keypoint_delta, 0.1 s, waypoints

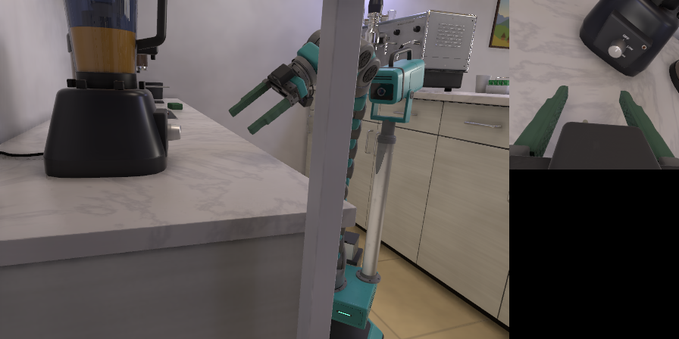R -19 81 722, -75 61 -25, -54 -35 76, 68. Camera 1071, 1 25 97, 100 -3 0

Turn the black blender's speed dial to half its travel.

R461507476471484511504501535
